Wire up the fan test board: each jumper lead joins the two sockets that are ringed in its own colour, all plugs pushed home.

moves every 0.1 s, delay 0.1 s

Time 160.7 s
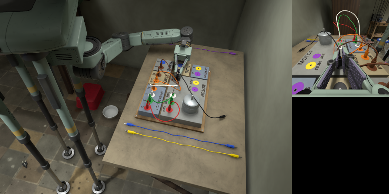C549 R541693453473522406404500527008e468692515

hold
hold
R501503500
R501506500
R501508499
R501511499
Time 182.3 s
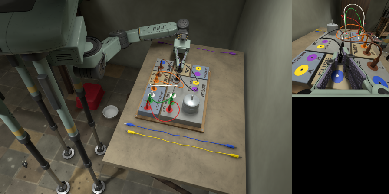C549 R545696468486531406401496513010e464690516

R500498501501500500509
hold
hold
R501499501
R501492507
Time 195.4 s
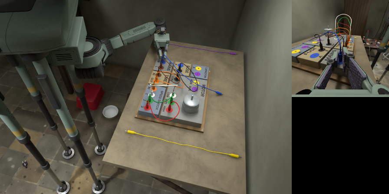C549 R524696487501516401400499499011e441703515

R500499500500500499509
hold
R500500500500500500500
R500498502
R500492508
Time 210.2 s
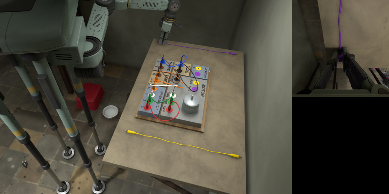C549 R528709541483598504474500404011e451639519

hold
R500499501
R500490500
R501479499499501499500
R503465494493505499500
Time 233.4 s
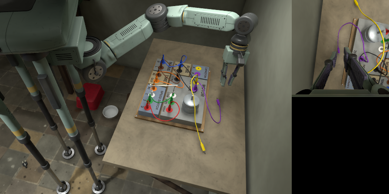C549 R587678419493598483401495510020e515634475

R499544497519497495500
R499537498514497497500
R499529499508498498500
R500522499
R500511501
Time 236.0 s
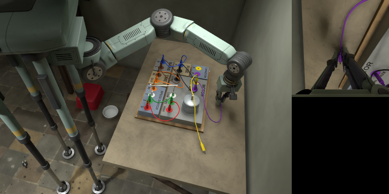C549 R588702419499600509400499499011e519637471

R500458514472504504500
R499457518471503503500
R499457524472502503500
R498463533472502503500
R496472539472502502500
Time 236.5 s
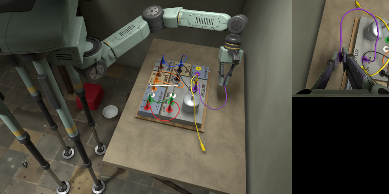C549 R587680428492591460400495507011e511642487

R495484545472502502500
R492493550471501502500
R486501547472501501500
R479505543471501501500
R472511533471501502500
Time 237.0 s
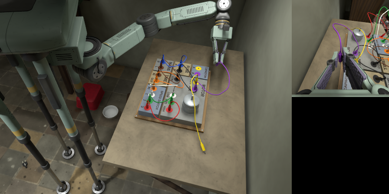C549 R583672452489559420401497512011e503659499

R468519522473501502500
R473528512479501502500e473547512
R481533505487501502500
R489531502494501501500
R494524501
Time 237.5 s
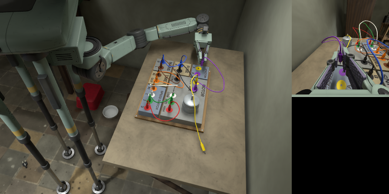C549 R569683463487520403401500513011e489684507

R497513500
hold
hold
hold
hold
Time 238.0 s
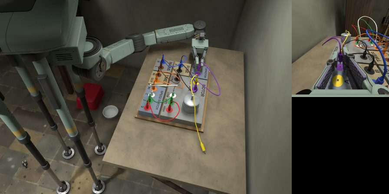C549 R568689463487518403401500513011e487688507

R500504501499500501500
R501508501498500501500
R501509501
R501507500
R500505500
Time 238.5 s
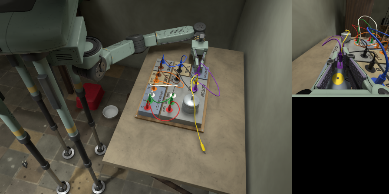C549 R568692464486517402401500514011e488690506

R500504500
R500505500
R500507500
R500509500
R500510500
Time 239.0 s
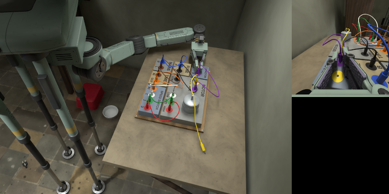C549 R568695464487516402401500513011e488691506

R500511500
R501512500
hold
hold
R501506500
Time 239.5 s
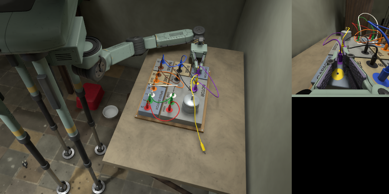C549 R568696464487515402401500514011e488692505

R500502500
hold
hold
R500500500
R501499500500500500510
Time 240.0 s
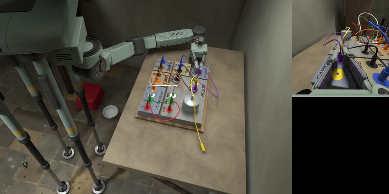C549 R568696464487516402401500513011e488692506

R500498500500500500509
hold
hold
R501499501
R501494507
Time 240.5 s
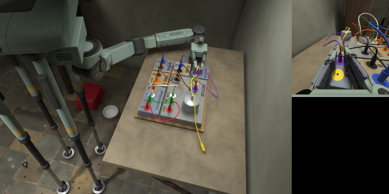C549 R568696464487516402401500513020e488692506

R502485513501500499500
R502471511503501494500
R501457505505503488500e504471505
R499449495507505481500e503467506
R498448486509506477500e503468505
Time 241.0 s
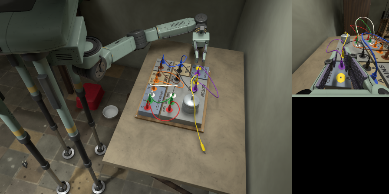C549 R569681468487523404402511516020e490683507

R497452475510508476500e503472502
R496460465510509476500e504476500
R496472456510510476500e503481499
R495483450510510477500
R494491447510511477500
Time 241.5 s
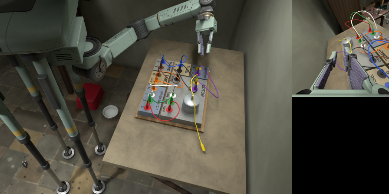C549 R567660450487548413421548538020e492668508

R494496446510512478500
R494498446511513479500
R494499445511515480500
R494499445512516480500e522479481
R495499446512516481500e521476479
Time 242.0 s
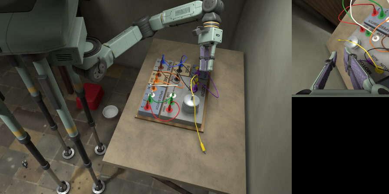C549 R563658419491569428458563565020e499662502

R494498446512517482500
R494499446512518483500
R494499446513519484500
R494500446513520485500
R494505448513521486500
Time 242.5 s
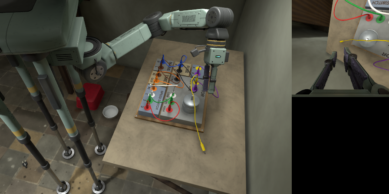C549 R560657390495586450504550586020e513648486

R495512449513522487500
R496524456513523488500
R496535464513523489500
R497543476514524491500
R499547487514525493500
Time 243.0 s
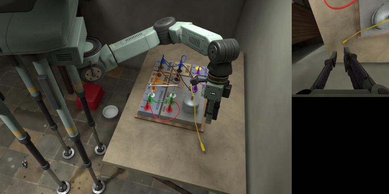C549 R557669366499597475551522583020e524641461

R500549494513526495500
R500548497513527496500
R500541499511522498500
R499536499508517500500
R500529500504509500500
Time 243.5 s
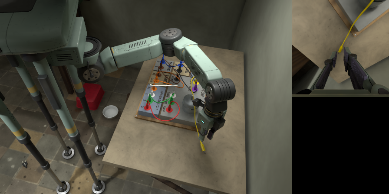C549 R557694363500600498584501555020e529647450

R500522500
R500512500
hold
hold
hold
hold
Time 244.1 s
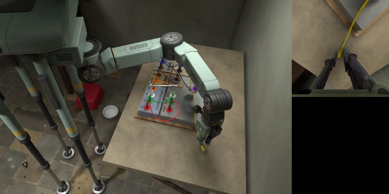C549 R557702363500600500586500550020e530651448

R501506501
R501512502
R501514502
R501511501
R500508501
R500505500500500501480
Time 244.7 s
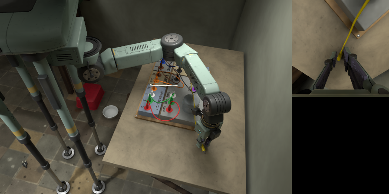C549 R558707364500600500586500550020e530654449

hold
hold
hold
hold
hold
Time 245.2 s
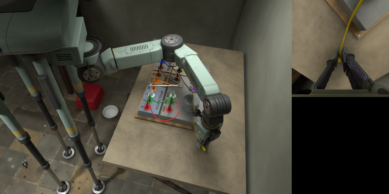C549 R558708364499600500586501550011e530654449

R500498501
R500490502
R500480504499499500500
R501467507496491500500
R501457510492483501500
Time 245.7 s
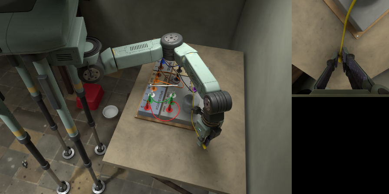C549 R558704365499600500586501551011e530652450

R501449512490478501500
R501446512490477502500
R501445512490476504500
R502446513489476505500
R502446517489476506500
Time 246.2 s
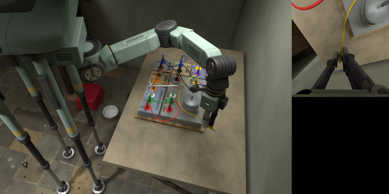C549 R558674371500598480556516581011e523641463

R502448521489476507500
R503454528489477508500
R505459536489478508500e481491531
R506466545489478509500
R506475550489478510500
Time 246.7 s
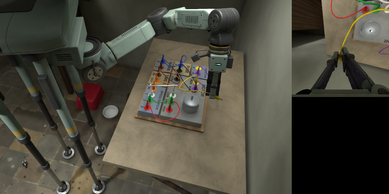C549 R560650384500593462518537591011e516636475

R507485554489478512500
R507492555490479513500
R506496556490480513500
R506498558489480514500
R506499557489481514500e477513526
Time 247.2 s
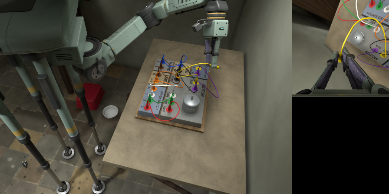C549 R564642417500582442467555577011e501644497

R507499557490482515500e477511522
R507499557490482516500e482509517
R507500556489483517500e486509513
R507503556489483518500
R507509556490484519500
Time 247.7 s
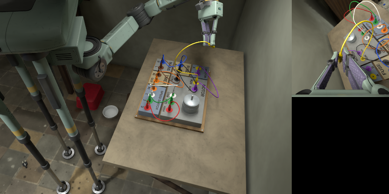C549 R567641445500569428432553551011e493648505

R506520552490485519500
R505532543490486519500
R504544531489486520500
R503552519489487520500
R502557510490488521500e488536507
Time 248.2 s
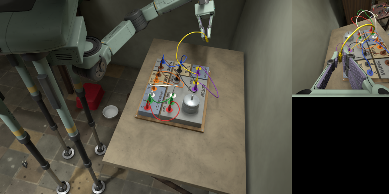C549 R570658471500551414405526516011e487664511

R500555503491490520500
R500551501493492515500
R500545500495495509500
R500533500498498504500
R500524500
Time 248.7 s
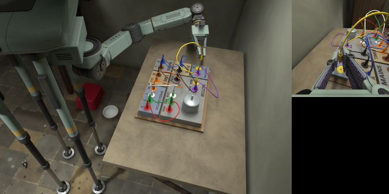C549 R570683473501539408400501500011e483678512

R500512500
hold
hold
hold
hold
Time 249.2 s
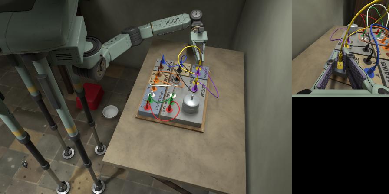C549 R570689473501539408400500499011e483681512

hold
hold
hold
hold
hold
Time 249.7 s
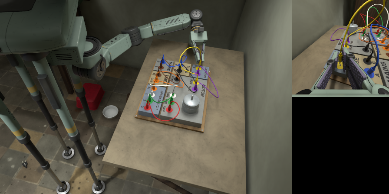C549 R570689473501539408400500499011e483681512

hold
hold
hold
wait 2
R500504501497500503500
R501508502495500505500
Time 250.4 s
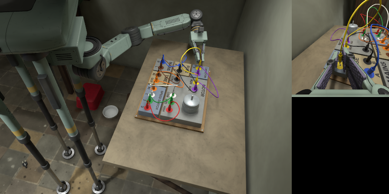C549 R570689473501539408400500499011e483681512

R501509501496500504500
R500506500
R500504500
R500504500
R500506500
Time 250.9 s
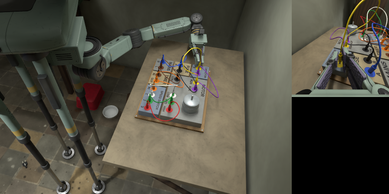C549 R570692473499534406400495499011e484684510

R500507500
R500509500
R500510500
R500511500
R500511500
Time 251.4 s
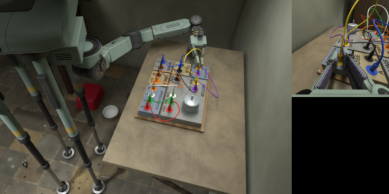C549 R570695473499533406400496499011e484685510

R500510500
hold
R500506500
R500502500
hold
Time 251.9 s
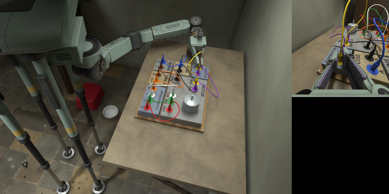C549 R570696473499532405400496499011e484686510

R500501500
hold
hold
hold
hold
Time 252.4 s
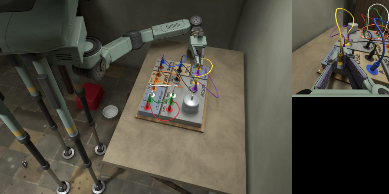C549 R570696473499533406400496499010e484686510

hold
hold
hold
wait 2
R500500500
R500499500500500500510
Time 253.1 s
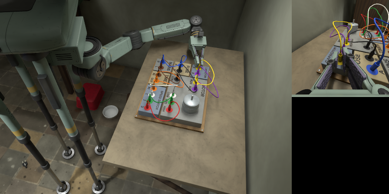C549 R570696473499534406400495499010e484686510

R500498500500500500509
hold
hold
R500499501
R500494506
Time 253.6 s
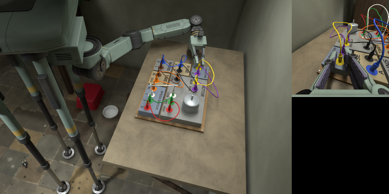C549 R570695473499534406400495499020e484685510

R500487512
R500476518501498500500
R500466521501495501500
R499457522501491500500e487477510
R498452522501488500540e481474513
